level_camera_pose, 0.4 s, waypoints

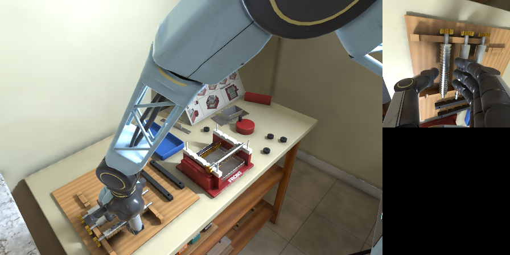R -211 640 448, -20 96 21, -67 -29 68, 33, tips 0 -29 176, 30 27 178, 0 27 179, -30 27 178. Base. Camera 697, -2 59 81, 100 3 0
R447660362480596521433471568033t500500500i500500500m500500500r500500500 B500500500

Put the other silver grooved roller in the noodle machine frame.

R447664362479596521433470568033
